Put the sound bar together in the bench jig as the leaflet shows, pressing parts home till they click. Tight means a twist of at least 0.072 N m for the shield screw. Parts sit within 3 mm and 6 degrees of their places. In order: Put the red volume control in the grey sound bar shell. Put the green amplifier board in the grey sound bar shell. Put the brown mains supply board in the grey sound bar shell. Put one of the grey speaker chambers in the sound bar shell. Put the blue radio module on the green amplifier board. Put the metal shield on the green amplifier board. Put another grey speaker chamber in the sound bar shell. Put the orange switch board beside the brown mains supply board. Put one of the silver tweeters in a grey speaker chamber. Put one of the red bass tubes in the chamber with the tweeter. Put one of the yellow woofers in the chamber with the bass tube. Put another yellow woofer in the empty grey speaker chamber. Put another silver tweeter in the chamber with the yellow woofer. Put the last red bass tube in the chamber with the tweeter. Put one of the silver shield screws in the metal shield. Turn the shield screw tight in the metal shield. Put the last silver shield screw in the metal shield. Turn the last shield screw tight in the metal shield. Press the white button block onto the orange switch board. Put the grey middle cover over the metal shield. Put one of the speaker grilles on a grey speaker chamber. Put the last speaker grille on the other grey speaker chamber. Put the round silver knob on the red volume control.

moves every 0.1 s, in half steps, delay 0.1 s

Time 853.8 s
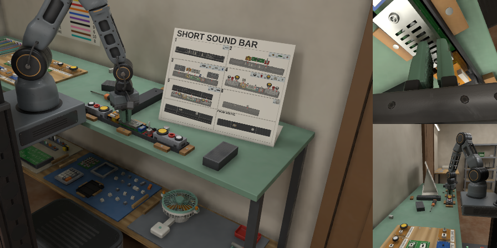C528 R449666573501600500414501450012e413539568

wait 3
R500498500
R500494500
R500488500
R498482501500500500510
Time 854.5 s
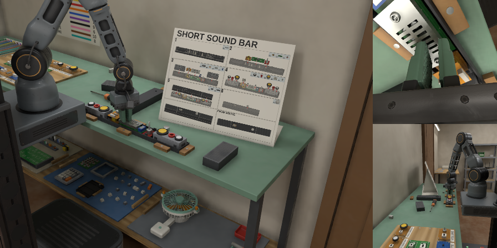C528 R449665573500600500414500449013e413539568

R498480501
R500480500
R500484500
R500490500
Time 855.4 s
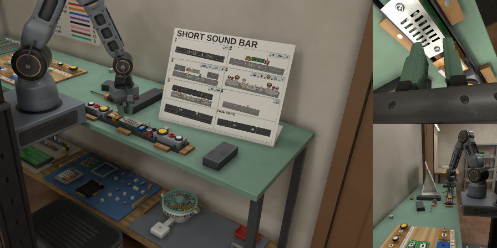C528 R449660573500600500414501449023e408536567

R496498511500496500500
R491496525500492500503
R486494547497484500500
R481494566497478500500
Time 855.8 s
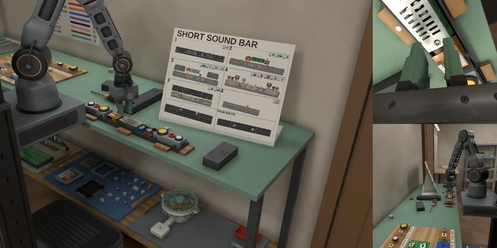C528 R448660576501600500415501447023e407536568

R475494584499470498500
R472496596499464498500
R471498602498462497500
R471500605498464497500
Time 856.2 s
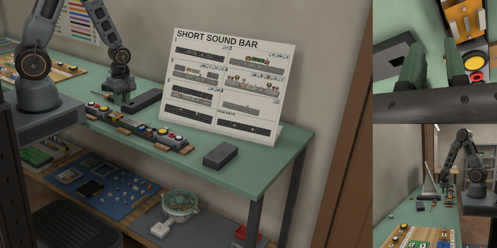C528 R442658595502600498431500428026e403535576

R471500605499464498500
R470500603499462498500
R471500605500462497500
R471502605500462497500
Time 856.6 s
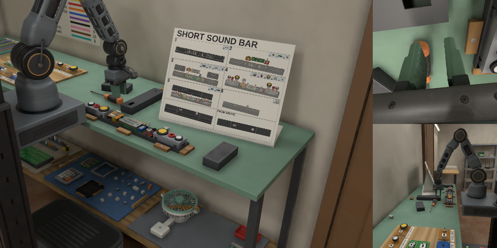C528 R436658615504600497450499413026e400537586

R471502605500464497500
R469502606500464497500
R470502608500462497500
R472502606500462497500
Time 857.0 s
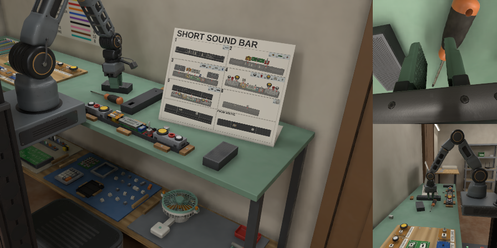C528 R429659640508600498478500402026e398540597

R471502605500462497500
R471502605500462497500
R471502605502464496500
R472502606502464496500
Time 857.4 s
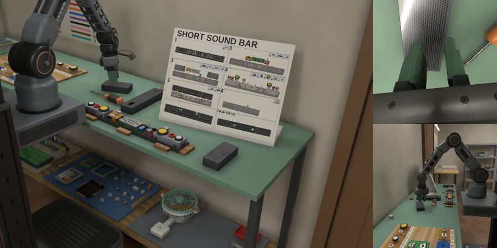C528 R422659662511599500506499400026e395546608

R469502606502462496500
R469502606500462497500
R471502605502464499500
R471504605503464498500
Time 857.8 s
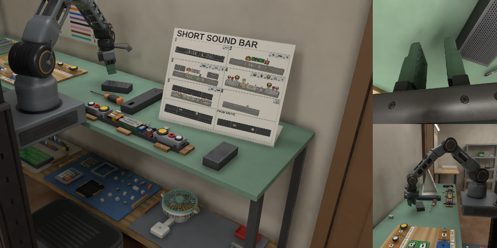C528 R416659682513599503530499405026e391555619

R471506605503462498500
R471506602503464498500
R475508591503468498500
R478508576503474498500
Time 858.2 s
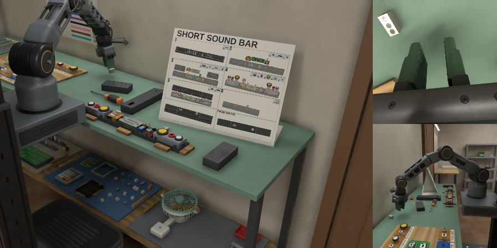C528 R409661707513599509557500418026e388568629

R485506555502482499500
R493504533502488499500
R497504515
hold
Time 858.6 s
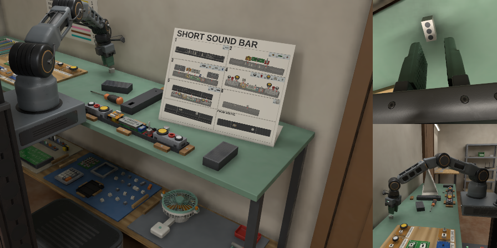C528 R406662717513599511567500425026e387579635

hold
R502498499
hold
hold
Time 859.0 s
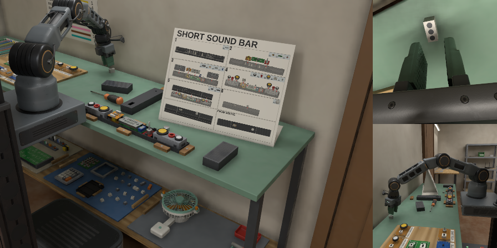C528 R406662718513598512567500426026e386579635

R502504503500498500500
R504510505
R505520506
R505524509
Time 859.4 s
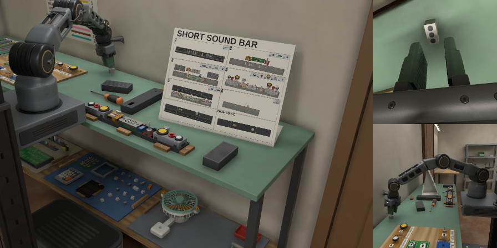C528 R406663718513598512568500426026e387580636

R505526509500498500500
R504526505
R502520503
R501512502
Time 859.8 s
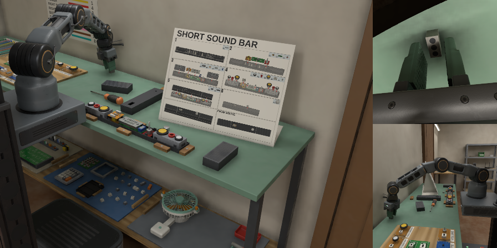C528 R407669720513598512568500427026e387586637

hold
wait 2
R499502498500500500475
hold
hold
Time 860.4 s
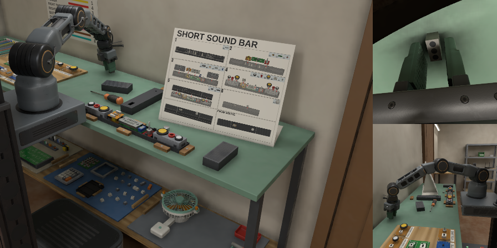C528 R407670720513598512568500427026e387587638

hold
R500496497
R502488493500498500500
R507478477500492500500
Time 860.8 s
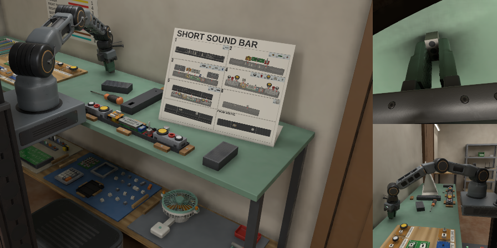C528 R407670720513598512568500427013e387586637

R510472459500484500500
R516470436500476500500
R519470418500470500500
R521472404498466501500
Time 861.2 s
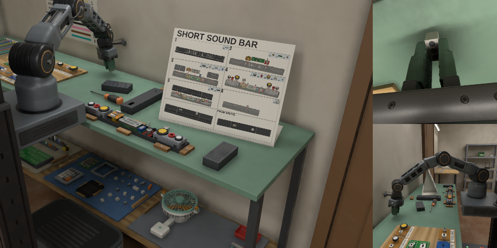C528 R409665711512598513576500435013e389574632

R522478399498462501500
R522482396498462501500
R524486395498462501500
R524486395498462501500
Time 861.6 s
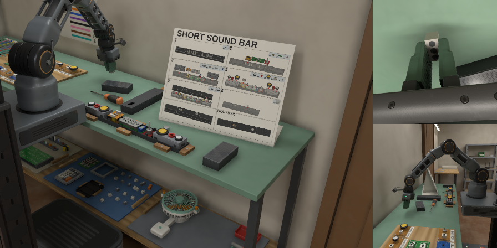C528 R413660693508598516589500455013e392556620

R524488395498460501500
R524490395498460501500
R524492395500462500500
R524492395499462498500
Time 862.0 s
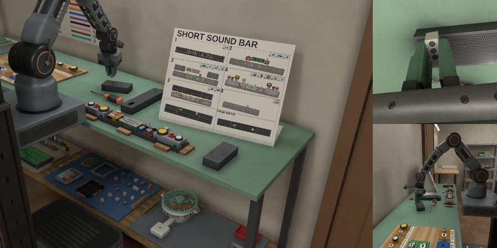C528 R419657671503598518598500482013e394545607

R524492395497460500500
R525492396498460501500
R525494396498462501500
R524494395500462500500
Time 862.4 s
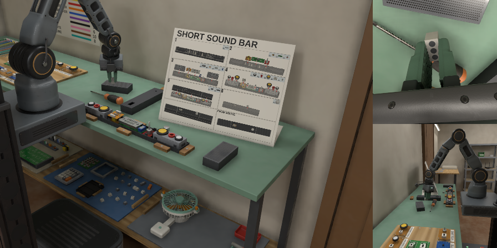C528 R424655648498598518599500511013e396538594

R524496395500460500500
R524496395498460501500
R524498395497462500500
R524500395499460498500
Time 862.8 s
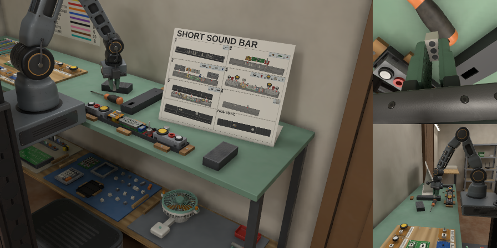C528 R430654622493598517591500542013e398535583

R526502395500460500500
R526506395498462501500
R523508397497462500500
R522512409497466500500
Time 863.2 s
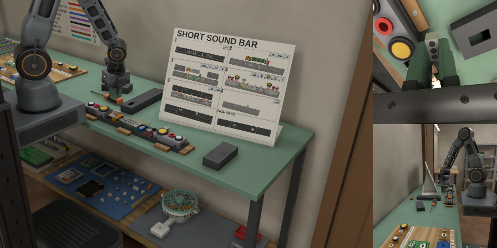C528 R434654602489598515578499563013e400533574

R520514425498472501500
R515512448498480501500
R509508470499488498500
R506506485499494498500
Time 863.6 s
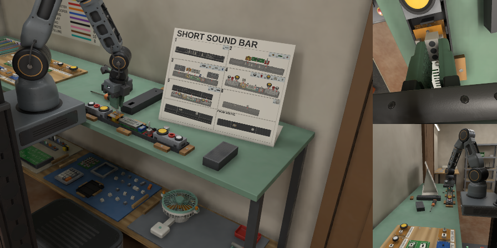C528 R439657583486598511560500580013e404534569

hold
hold
R500500500
hold
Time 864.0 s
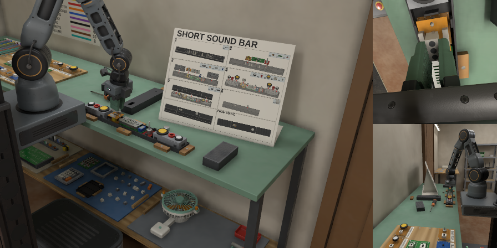C528 R439658581486599510558500581013e405535568

hold
R500500500500498500500
R500502500
R500506500
R502508499
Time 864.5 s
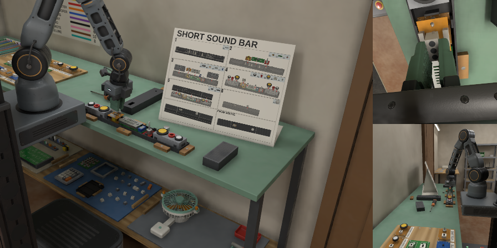C528 R439658581486599510557500582013e405535568

R502508499
R500510500
R498510501
R500510500
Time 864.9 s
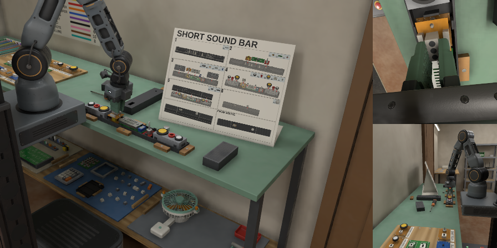C528 R440660581486599510558500582013e407536569

R500508500
hold
R500502500
hold
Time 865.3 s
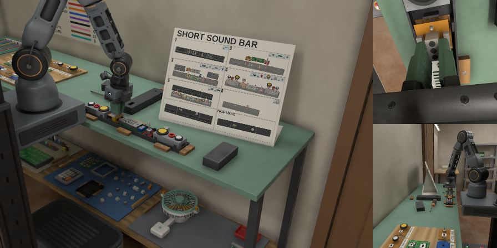C528 R439661581486599510557500582013e409537569

hold
R500502500
R500504500
R498510501
R498516501
R498520501
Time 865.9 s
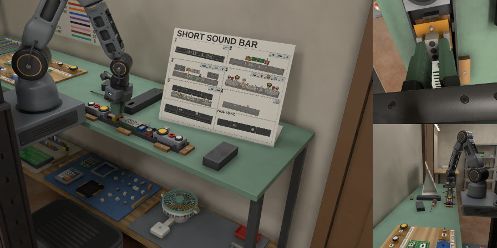C528 R440662581486599510558500582013e409537569

R498526501
R498526501
hold
R498520501
R498514501
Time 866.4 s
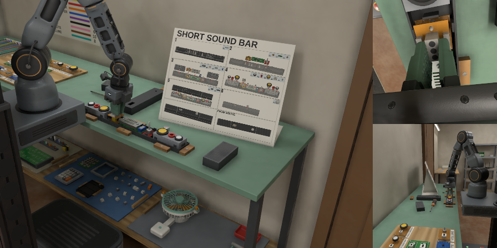C528 R440662581486598510558500582013e410537569

R498508501
R500502500
R500498500
R500496500
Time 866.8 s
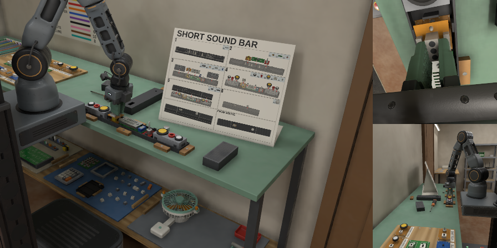C528 R440662581486599510557500582013e409537569

hold
R500496500
R500498500
hold
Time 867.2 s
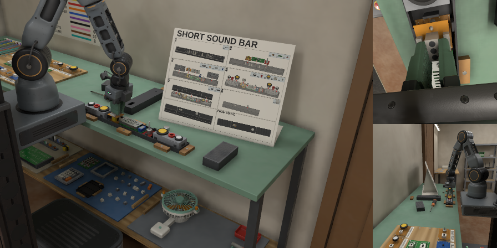C528 R440661581486599510557500582013e409537569

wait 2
R500502500
R500504500
R500504500
R500504500
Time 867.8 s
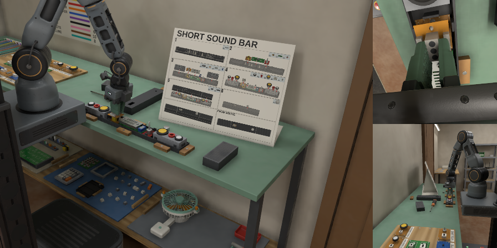C528 R440661581486599510557500582013e409537569

R500502500500498500510
R500502500500498500508
R500502500500500500500
hold
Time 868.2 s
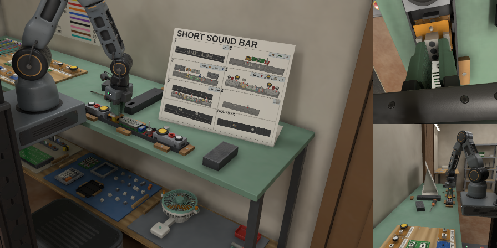C528 R440662581486599510557500582013e409537569

hold
hold
hold
R500494500
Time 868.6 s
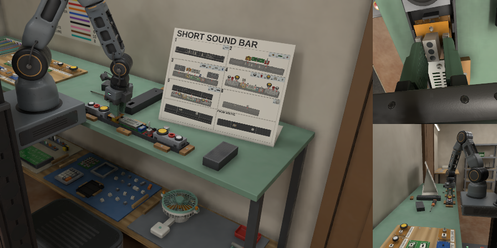C528 R440662581486599510557500582023e410537569

R500490500
R500482500
R500476500
R500472500
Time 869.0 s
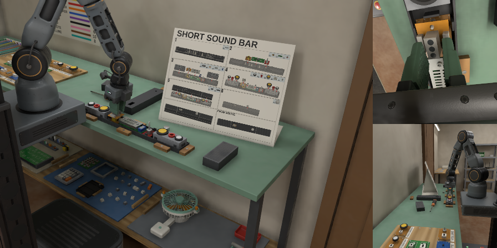C528 R440660581486599510557500582021e407536569

R499474498
R500480500
R500488500
R500494500
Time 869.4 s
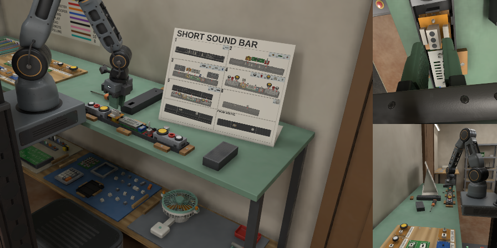C528 R439655581486599510557500582021e402534568

R500498500
hold
hold
R500500500499500498500
R498500501496500495507
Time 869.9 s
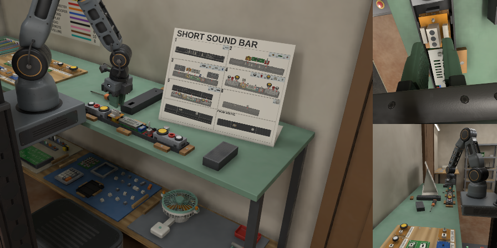C528 R439654581486599510557500582021e401533568

R498504504493500491500
R498506504493502488500
R497506502492502486500
R497506502490502487500
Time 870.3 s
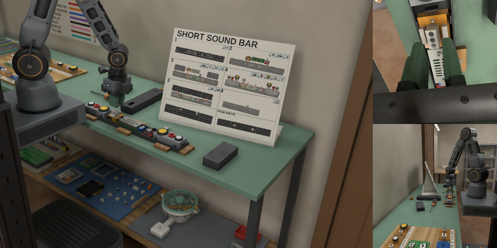C528 R439654582491599506557500582021e400533569

R498504504493500491500
R500504503495500494500
hold
hold
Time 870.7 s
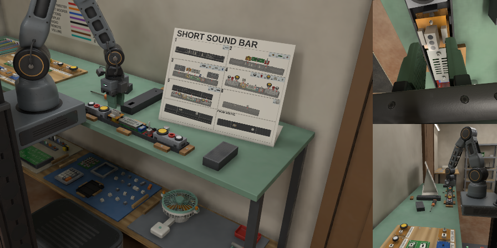C528 R439655582499600500558500581028e398532570

hold
R500504500
R498508501
R498514501
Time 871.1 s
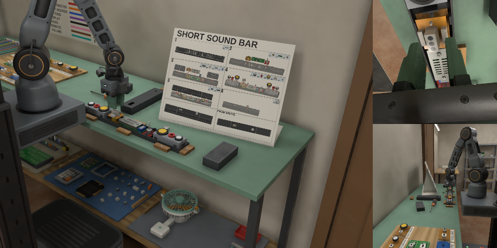C528 R439656582500600500558500581028e399532570

R499518498502500499500
R499520498
R500520500
R498516501499500498500
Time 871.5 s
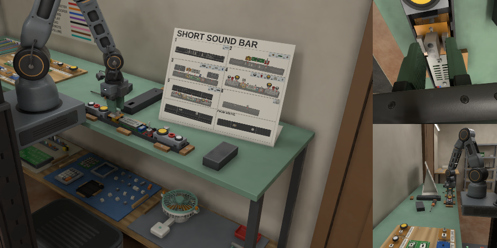C528 R438660582500600501558499581028e402534571

R500510500
hold
hold
R500500500500500500472
hold
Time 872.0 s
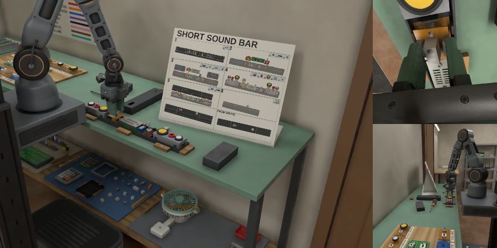C528 R438662582501600500558499581028e404535572

hold
hold
hold
hold
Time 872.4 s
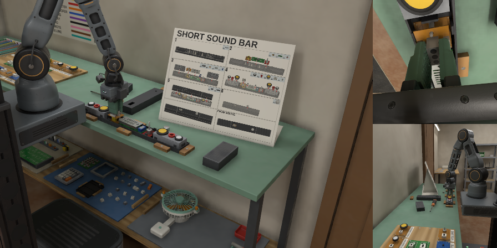C528 R438662582501600500558499581013e404535572

hold
hold
R500502500
hold
hold
R500504500
R500504500500500500515
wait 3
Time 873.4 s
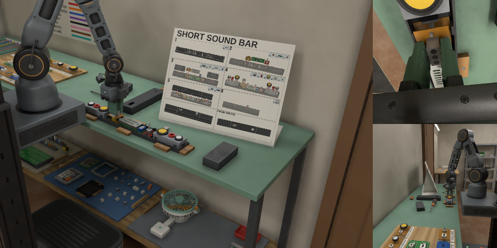C528 R438662582501600500558499581022e405535572

hold
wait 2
R500496500
R500492500
R500486500
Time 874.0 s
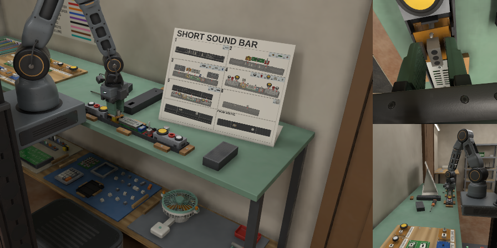C528 R438662582501600500558499581028e405535572

R500480500
R500476500
R500478500
R500484500
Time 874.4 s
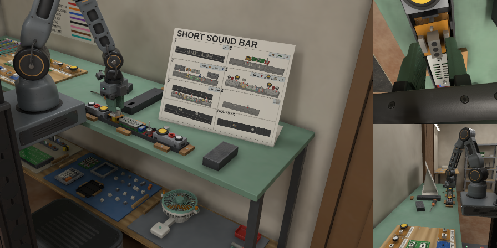C528 R438658582501600500558499581028e400533571

R500490500
hold
R500498500
hold
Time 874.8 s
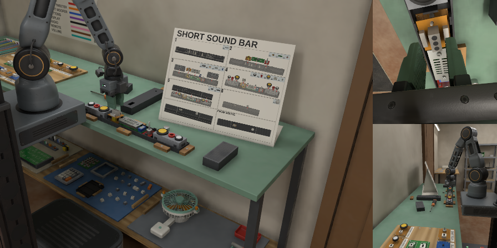C528 R438656582501600500558499581028e398532570

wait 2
R500504500500500500494
R500508500
R500514500
R500518500
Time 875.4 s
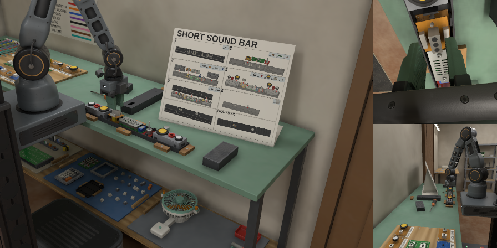C528 R438657582501600500558499581028e399532570

R500520500
R500520500
R500514500
R500508500
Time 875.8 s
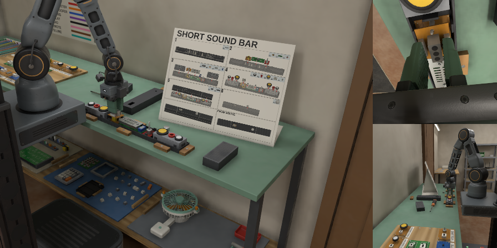C528 R438661582501600500558499581022e403534571

R500504500
hold
hold
R500500500
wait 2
R500500500501500502497
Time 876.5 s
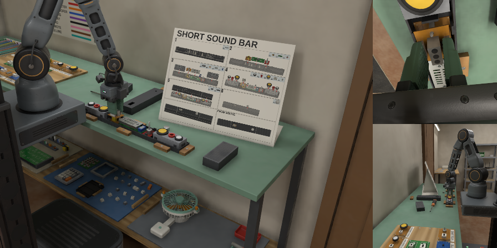C528 R438662582501600500558499581022e404535572

hold
hold
hold
hold
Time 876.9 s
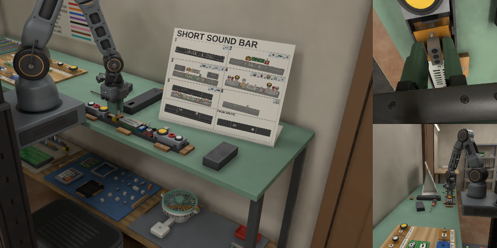C528 R438662582500600501558499581022e404535572

R500500500500500500497
hold
R500500500500500500497
hold
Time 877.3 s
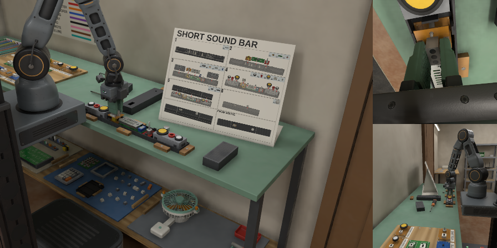C528 R438662582500600501558499581016e404535572

R500500500500500500497
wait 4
R500500500500500500513
hold
hold
hold
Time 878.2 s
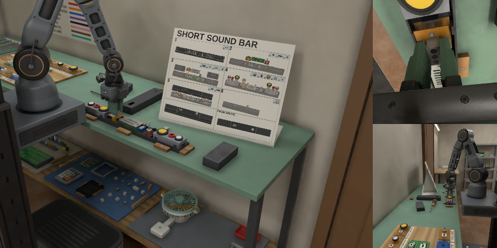C528 R438662582500600501558499581020e404535572

hold
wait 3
R500494500
R501488502500502500540
R505482509498510501540
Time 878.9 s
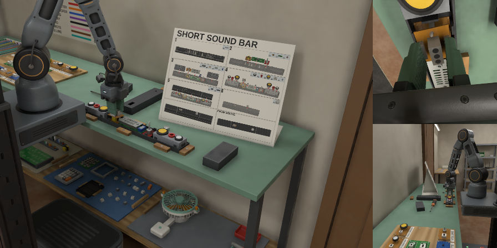C528 R438661582500600501558499581026e404535572

R512480521498522501540
R519480536499536498539
R523484548500548500500
R528492557500558500500
